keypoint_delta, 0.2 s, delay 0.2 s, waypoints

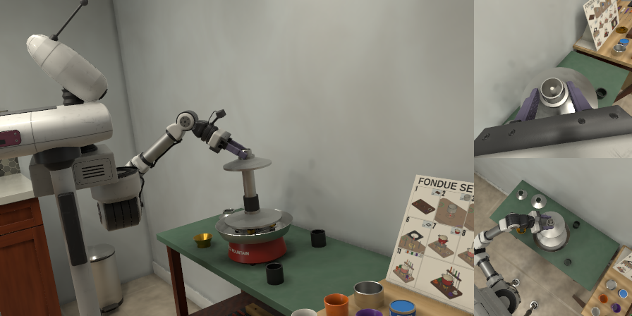R -7 287 1579, 81 58 -11, -15 1 -99, 54. Base. Camera 652, -2 19 98, 99 11 0

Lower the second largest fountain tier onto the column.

R500580500498500486502500514 B500500500
